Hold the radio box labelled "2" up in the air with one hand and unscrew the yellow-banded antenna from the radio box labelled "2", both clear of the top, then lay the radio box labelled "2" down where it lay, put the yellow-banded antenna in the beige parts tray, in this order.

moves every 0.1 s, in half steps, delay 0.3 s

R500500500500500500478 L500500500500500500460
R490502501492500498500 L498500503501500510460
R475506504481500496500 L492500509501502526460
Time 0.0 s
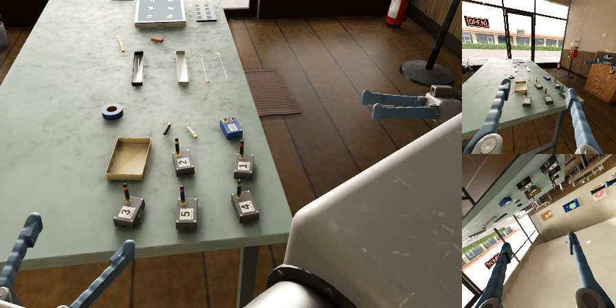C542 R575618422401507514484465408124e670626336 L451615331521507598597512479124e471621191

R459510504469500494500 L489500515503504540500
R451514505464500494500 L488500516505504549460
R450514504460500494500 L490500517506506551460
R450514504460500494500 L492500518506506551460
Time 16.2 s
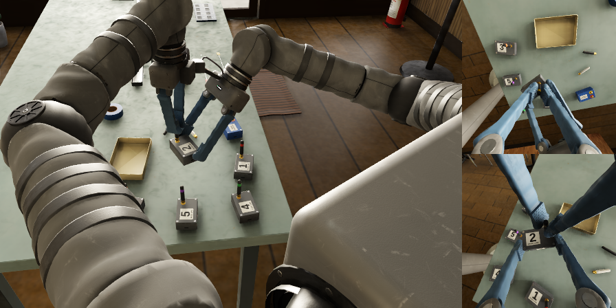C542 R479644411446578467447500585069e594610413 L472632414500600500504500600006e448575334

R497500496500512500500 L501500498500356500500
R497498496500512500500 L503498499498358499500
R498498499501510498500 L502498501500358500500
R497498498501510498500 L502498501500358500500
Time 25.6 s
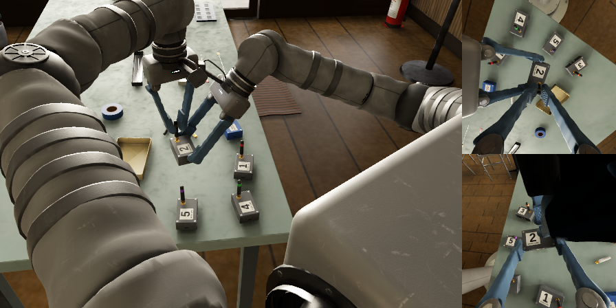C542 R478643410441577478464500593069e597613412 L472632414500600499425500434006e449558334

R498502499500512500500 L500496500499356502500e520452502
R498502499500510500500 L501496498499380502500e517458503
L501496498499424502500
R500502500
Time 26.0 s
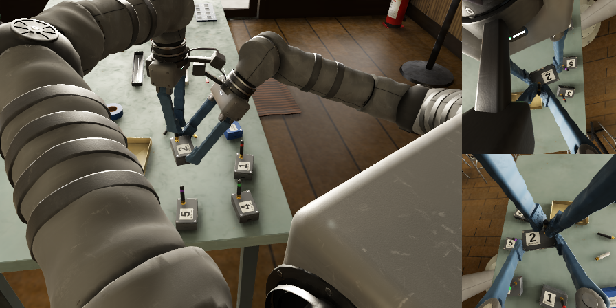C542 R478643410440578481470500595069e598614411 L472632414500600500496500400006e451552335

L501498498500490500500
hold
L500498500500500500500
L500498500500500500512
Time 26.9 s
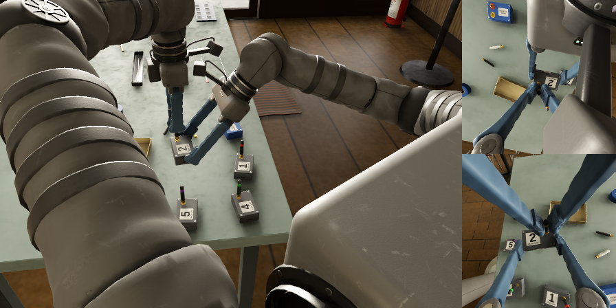C542 R478643410439577483473500596069e598615411 L473631414500600500530500405009e453548335

R500500500 L498500499500508500500
R500500500500496500500 L500502500500546500500
R502500501500492500500 L500502500500590500500
R501500503500490500500 L500502500500622500500
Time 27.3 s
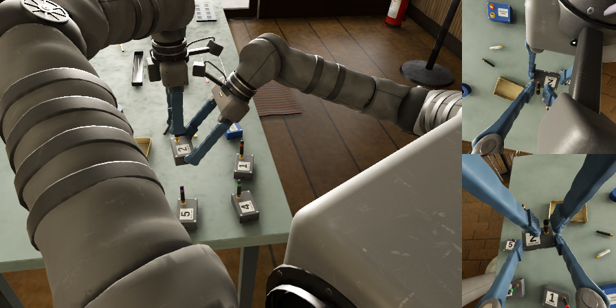C542 R478643410440578483473500596069e598615411 L473631414500600500529500404018e452548335

R501500503500490500500 L500500500500636500500
R501500503500490500500 L500500500500642500500
R502498501500488500500 L500500500500644500500
R502498501500488500500 L500500500500644500500
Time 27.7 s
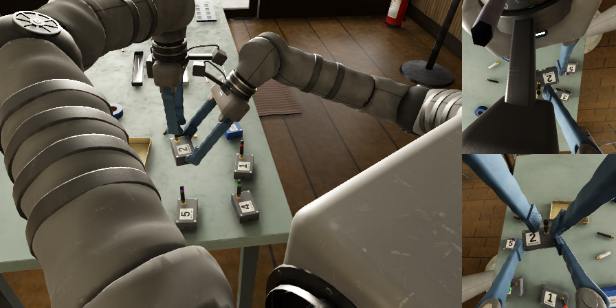C542 R478644410440578480468500595069e597614412 L473631414500600500472500404018e450554334

R503500504500488500500 L500500500500642500500e494536499
R501500503500488500500 L500502500500642500500e496534500
R501500503500488500500 L500502500500642500500
R501500503500490500500 L500502500500644500500
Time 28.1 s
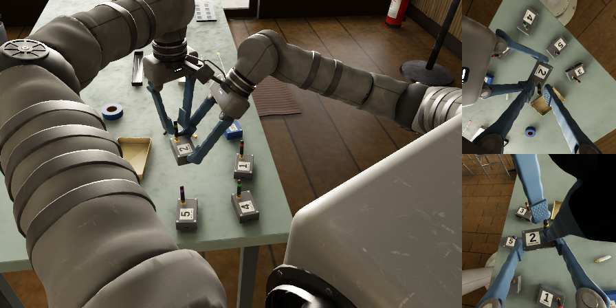C542 R478643410442578476462500592069e597613412 L473631414500600500411500454018e448560334

R501500503500490500500 L498502499500644500500
R503500504500490500500 L500500500500644500500
R501500503500488500500 L500500500500642500500
R501500503500488500500 L500500500500642500500
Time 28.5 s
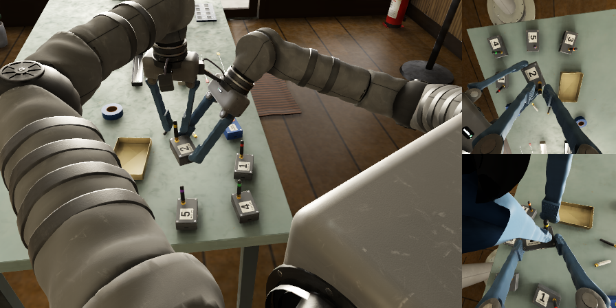C542 R479643411444578473456500590069e595612413 L473632414500600500405500532018e448567334

R501500503500488500500 L500502500500642500500
R501498503500488500500 L500502500500644500500
R501498503500488500500 L500502500500644500500
R501498503500488500500 L500500500500644500500
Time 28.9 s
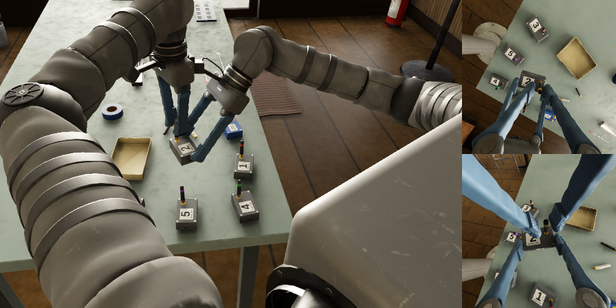C542 R479644411446578469450500587069e594610414 L473632414500600500458500591018e448573334

R502500501500490500500 L500500500500644500500
R501500503500490500500 L502502501500644500500
R502500501500490500500 L500502500501642498500
R501500503500488500500 L500502500501642498500
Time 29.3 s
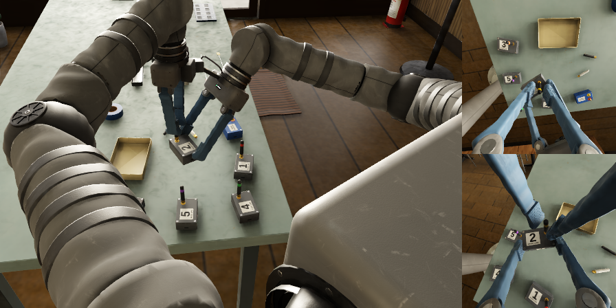C542 R479643412448578465445500583069e593609414 L473632413500600499537500593018e449579335

R501500503500488500500 L500500500501642498500
R501500503500488500500 L500500500502644501500
R501500503500488500500 L502500501502644501500
R501500503500488500500 L500500500500644500500
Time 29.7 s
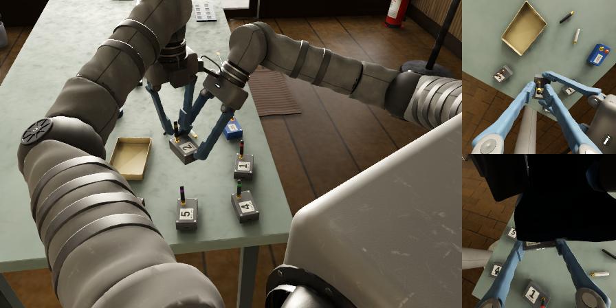C542 R479643412450578462439500580069e591607415 L472632413501600499593500538018e451584335

R501500503500490500500 L500502500500642500500
R501500503500490500500 L500502500500642500500
R501500503500490500500 L500502500500636500500
R501500503500492500500 L500500500500598500500
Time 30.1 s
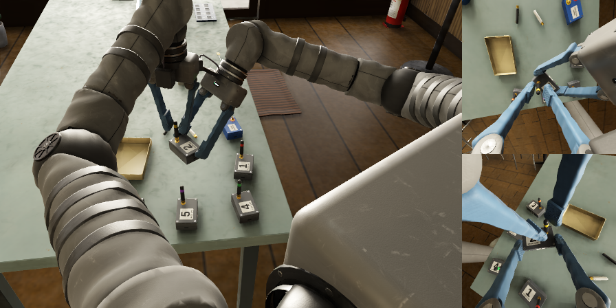C542 R479643413453578459434500575069e589606415 L472632414500600499591499459018e454589336

R499498502 L499500502500556500500
L500500500
hold
R500500500
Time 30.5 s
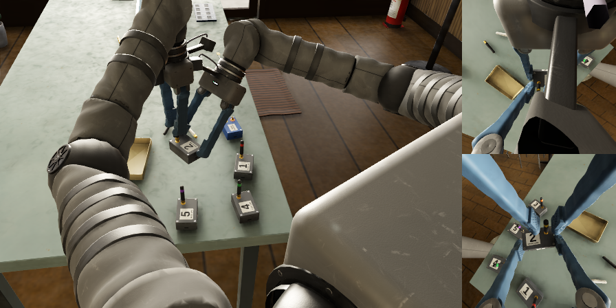C542 R479644413455578456431500572069e588605416 L472632414500600499551499414018e457593336

hold
L500500500500500500481
hold
hold
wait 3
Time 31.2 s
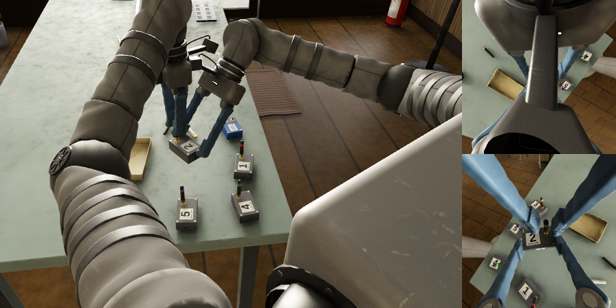C542 R479643413455578456431500572069e588605416 L473632414500600499548499412018e457593336

hold
hold
R500500500500502500500 L500500500500474500500
R500500500500506500500 L500500500500432500500e494490499
R500500500500508500500 L500500500500392500500
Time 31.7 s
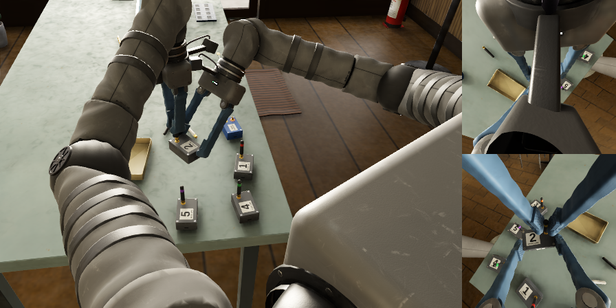C542 R479643413455578456431500572069e588605416 L472632414500600499548500412006e457593336

R499500497500510500500 L500498500500368500500
R499500497500512500500 L501498498500360500500
R499500497500512500500 L501498498500358500500
R499500497498512499500 L501500498500358500500
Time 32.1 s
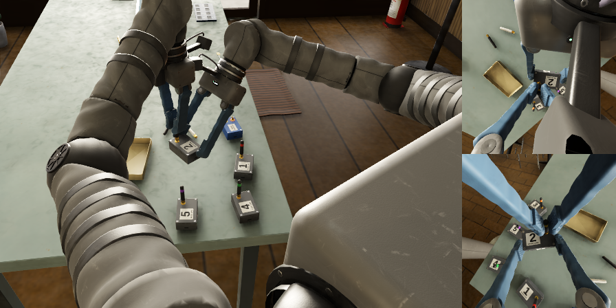C542 R479643413453578458433500574069e589606415 L472632414500600500577500437006e455591336

R498500499498512499500 L500500500500356500500
R498500499498512499500 L500500500498356499500
R498500499500512500500 L502498501500356500500
R498500499500512500500 L503500499500358500500
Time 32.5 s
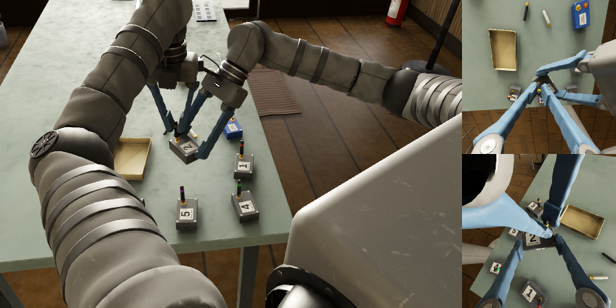C542 R479643412450578461438500578069e591607415 L472632414500600500599500512006e451585335

R499500497500512500500 L503498499500358500500
R499500497499512497500 L501498498498356499500
R498500499499512497500 L503500499498356499500
R498500499499512497500 L503500499498356499500
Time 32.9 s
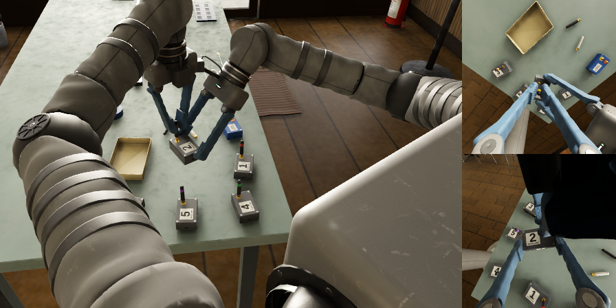C542 R479643412448577464443500582069e593609414 L472632414500600500560500580006e449579334

R498500499500512500500 L503500499499356502500
R498500499500512500500 L503498499499358502500
R497498498500510500500 L501498498500358500500
R497500498501510498500 L501500498500358500500
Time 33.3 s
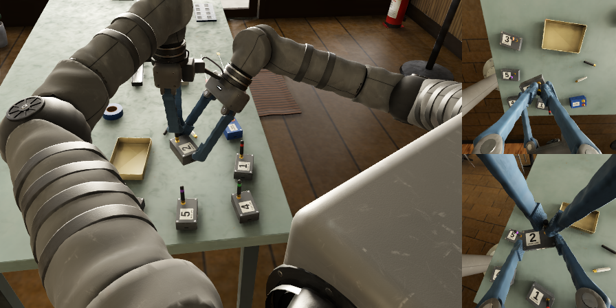C542 R479644411446578468449500586069e594610414 L472632414500600500483500599006e448573334

R497500498501512498500 L500500500498356499500
R499500497501512498500 L502500501498356499500
R499500497500512500500 L503498499498356499500
R497498496500510500500 L501498498500356500500
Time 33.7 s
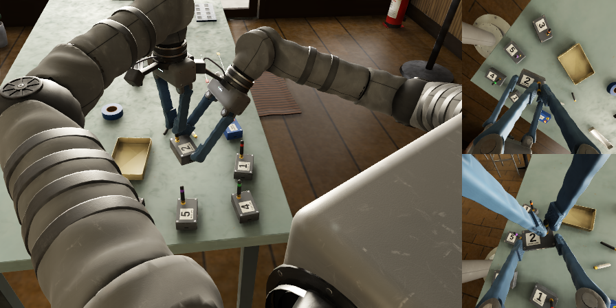C542 R479643411444578471454500589069e596611413 L472632414500600500417500556006e447567334

R497500496500510500500 L501498498500356500500
R497500498500512500500 L500498500500356500500
R498500499498512499500 L500498500499358502500
R499500497498512499500 L500496500499358502500
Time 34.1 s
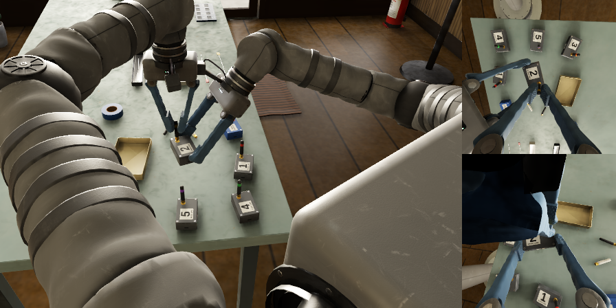C542 R479643411442578475460500592069e597612413 L472632414500600500402500478006e448561334

R498500499499512497500 L500496500499358502500
R498500499501512498500 L500496500500356500500
R498502499501512498500 L500496500500356500500
L500498500500380500500
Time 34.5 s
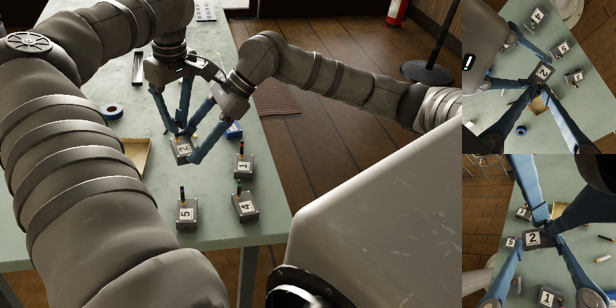C542 R478643410440577479466500594069e598614412 L473632414500600499448500415006e450555335

L500498500500424500500
hold
hold
hold
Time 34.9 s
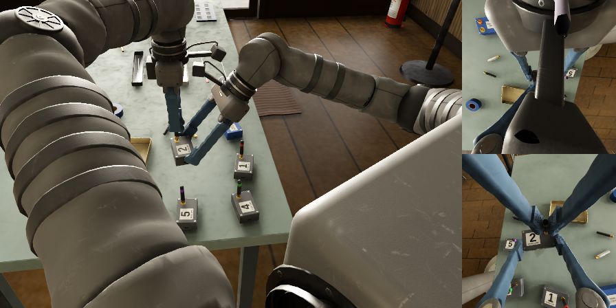C542 R478644410440578483472500596069e598614412 L473631414500600499520499402006e452549335

hold
R499516511 L492480502503498499500
R494532527 L480464507507494495500
R490548550 L460462514515486486500
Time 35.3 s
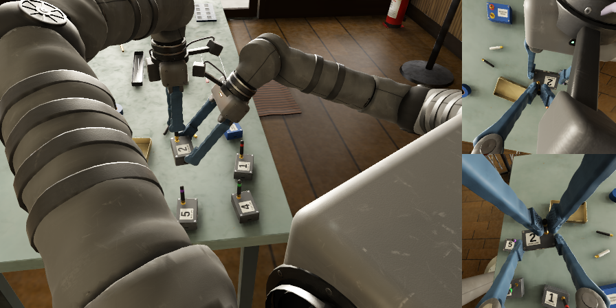C542 R478644410440578483472500596069e598614412 L473631414501600499529499404006e452549335

R487558568 L442476522522480478500
R488568574500502500500 L430500527527476472500
R490576568 L426518530528474470500
R493576549 L429534529529474468500
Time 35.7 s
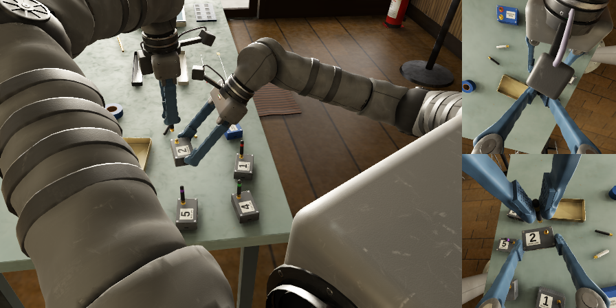C542 R477650416440578482472500596069e596615411 L468626415506600506535504406006e447548331

R496572532 L431544528529474468500
R496562519 L434550527528474467500
R498550508 L442552525525476468500e455570458
R500532504 L460538519518482476500
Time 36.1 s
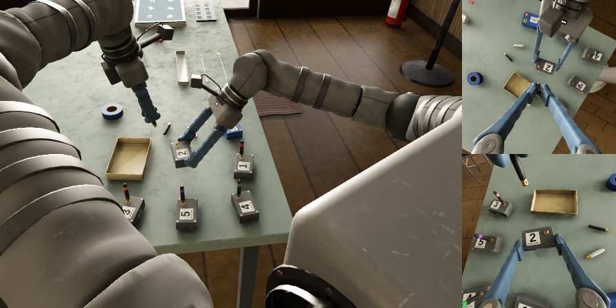C542 R475662426440578482472500596069e593618409 L456630420521595523549510414006e436556322

L478522511
hold
L497502501
hold
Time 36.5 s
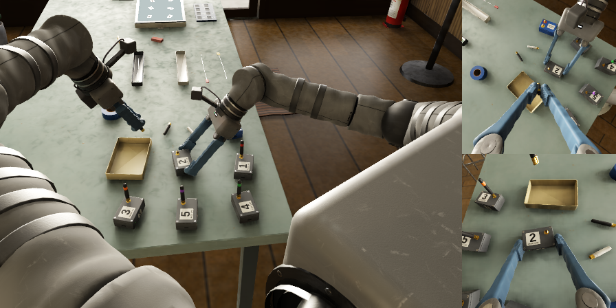C542 R475668427440578483473500596069e592621407 L448637423531588537560512421006e430566317

hold
R500500500500500500534
hold
hold
hold
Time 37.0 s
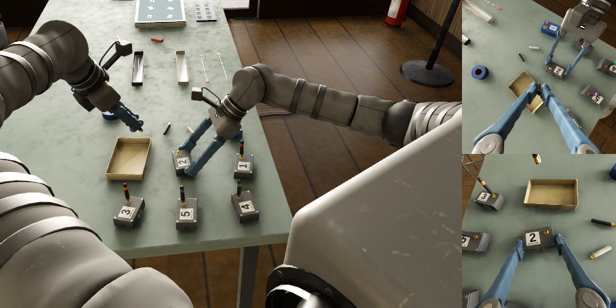C542 R475668427440578483473500596069e592621407 L448637423531587537560512421006e430566317

hold
hold
R500488500 L493512505504496493500
R504468500 L480532512513490482500
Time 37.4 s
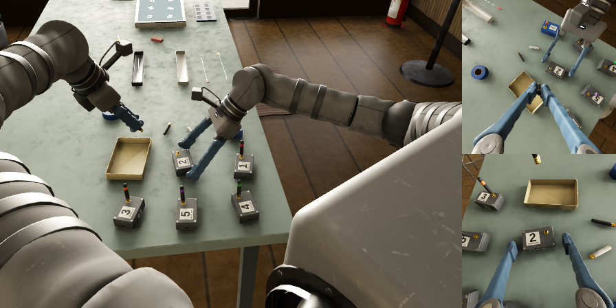C542 R475668427440578483473500596103e592621407 L448637423531587537560512421006e430566317

R512444502 L467554518518484471500
R524426507 L460566521522480464500
R535416511 L464572523522478462500e500616479
R549412514 L468576524523480460500e516628484
R557416516 L475580520519482462500e531628494
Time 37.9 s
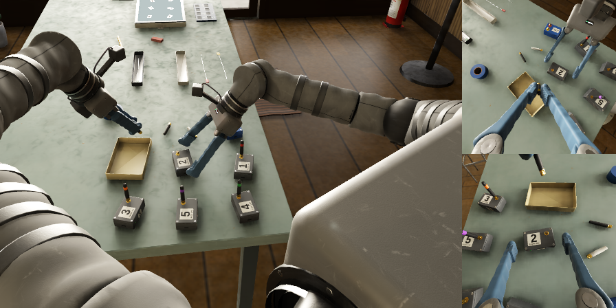C542 R476663427439578483473500596103e594618409 L445643425538581544566510425006e428576315

R564426517 L481582517515486469500e544612507
R552446513 L489578512511488481500e549584519
R534466510 L495570509506494490500e548560525
L499552506e538538522
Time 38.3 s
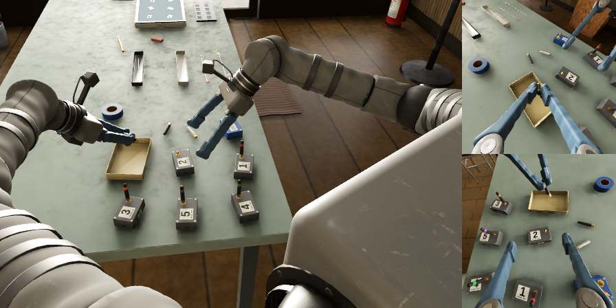C542 R484649429439578483473499596103e602612413 L440655429549566557574503433006e433596314

L500532504
L501514503
hold
hold
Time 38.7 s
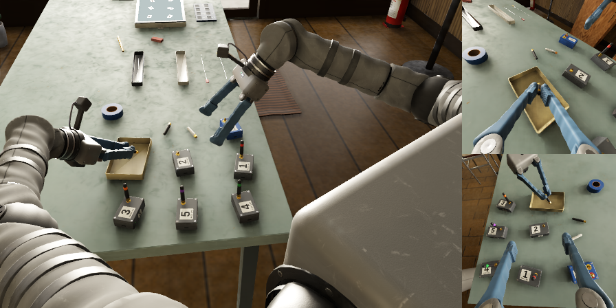C542 R489643431439578483473500596103e606610414 L439665430551560561577500436006e440604318

L500500500500500500520
hold
hold
hold
hold
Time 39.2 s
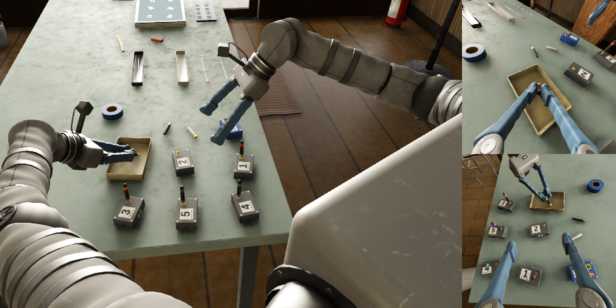C542 R489643431440578483473500596103e606609414 L439666431551561561577500436006e440604318

hold
L500496500
L498480499
L494458494
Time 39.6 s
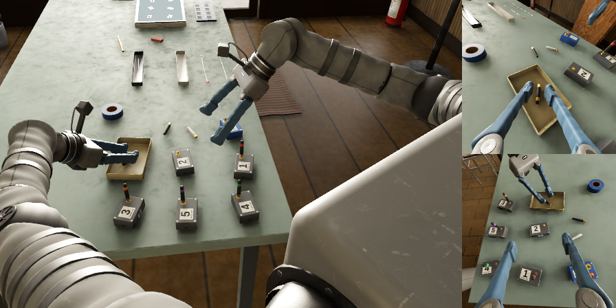C542 R489643431440578483473500596103e606609414 L439666431551561561577500436026e440604318

L487434486
L480418475
L469410464500500500500
L464412454
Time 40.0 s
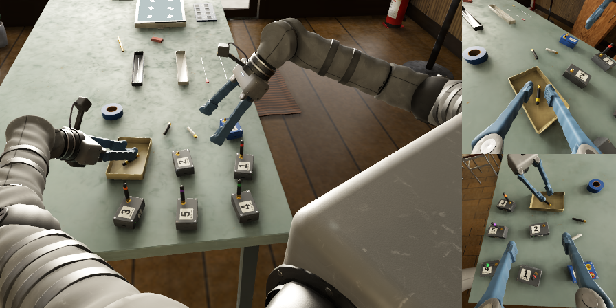C542 R489643431440578483473500596103e606609414 L438661430551561561577500436026e437602315

L459422450
L463434452
L474456465
hold
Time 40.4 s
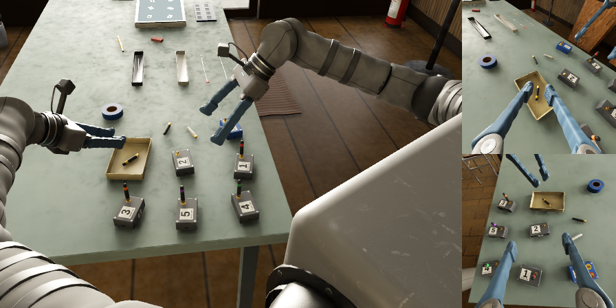C542 R489643431439578483473500596103e606610414 L433647423550561562577501437026e427597305

hold
L498498499
hold
hold
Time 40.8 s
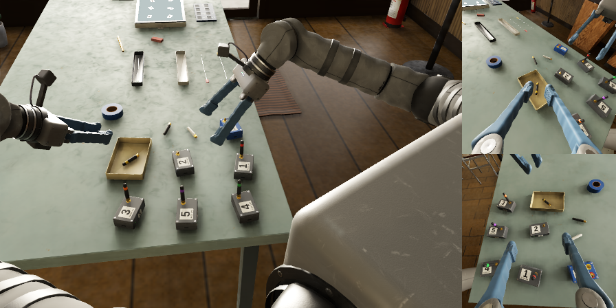C542 R489643431440578483473500596103e606610414 L430641419551561561577500436026e424594300

hold
hold
hold
hold
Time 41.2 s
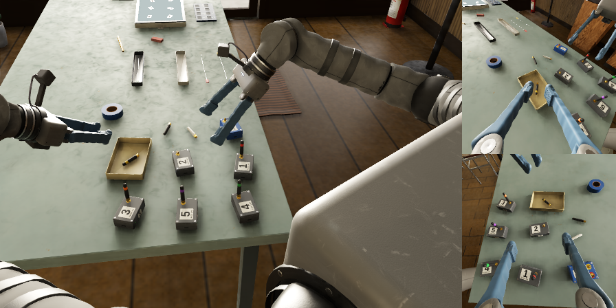C542 R489643431440578483473500596103e606609414 L430641419551561561577500436026e424594300

hold
hold
hold
hold
